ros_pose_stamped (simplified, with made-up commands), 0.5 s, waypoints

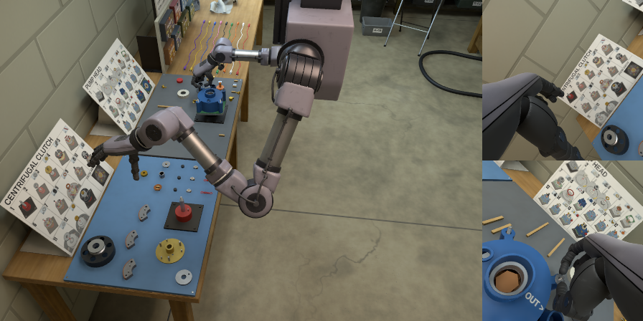R 466 -437 109, -1 -2 -100, 98 18 -1, 4, tips 15 33 108, 22 59 109, 5 44 64, -12 42 57, -28 39 52. L 523 386 388, 26 20 -94, -95 24 -21, 96, tips 15 12 123, 26 -105 124, 5 -106 125, -16 -106 122, -40 -102 103. Base. Camera 68 1139 1213, 10 -71 -70, -99 -13 0
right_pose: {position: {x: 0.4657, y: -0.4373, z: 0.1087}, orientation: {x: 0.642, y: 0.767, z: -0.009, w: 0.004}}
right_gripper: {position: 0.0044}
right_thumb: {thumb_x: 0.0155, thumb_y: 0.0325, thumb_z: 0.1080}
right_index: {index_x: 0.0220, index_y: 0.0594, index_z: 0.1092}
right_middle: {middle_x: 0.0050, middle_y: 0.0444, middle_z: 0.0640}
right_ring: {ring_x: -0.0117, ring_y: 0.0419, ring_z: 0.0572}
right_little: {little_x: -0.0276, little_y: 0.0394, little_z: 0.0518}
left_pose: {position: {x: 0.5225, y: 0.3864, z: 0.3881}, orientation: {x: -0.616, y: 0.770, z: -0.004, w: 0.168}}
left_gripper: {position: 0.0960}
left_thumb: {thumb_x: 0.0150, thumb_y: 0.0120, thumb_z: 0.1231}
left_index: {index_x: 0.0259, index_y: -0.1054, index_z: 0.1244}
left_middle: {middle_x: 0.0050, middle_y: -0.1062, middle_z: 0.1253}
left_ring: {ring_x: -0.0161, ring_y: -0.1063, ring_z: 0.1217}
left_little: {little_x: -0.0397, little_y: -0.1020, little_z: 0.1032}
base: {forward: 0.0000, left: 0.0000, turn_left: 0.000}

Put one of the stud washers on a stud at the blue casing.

right_pose: {position: {x: 0.4665, y: -0.4379, z: 0.1041}, orientation: {x: 0.642, y: 0.767, z: -0.009, w: 0.005}}
right_gripper: {position: 0.0000}
right_thumb: {thumb_x: 0.0164, thumb_y: 0.0363, thumb_z: 0.1066}
right_index: {index_x: 0.0220, index_y: 0.0555, index_z: 0.1071}
right_middle: {middle_x: 0.0050, middle_y: 0.0445, middle_z: 0.0640}
right_ring: {ring_x: -0.0114, ring_y: 0.0411, ring_z: 0.0580}
right_little: {little_x: -0.0271, little_y: 0.0387, little_z: 0.0524}
base: {forward: -0.0001, left: -0.0001, turn_left: 0.000}
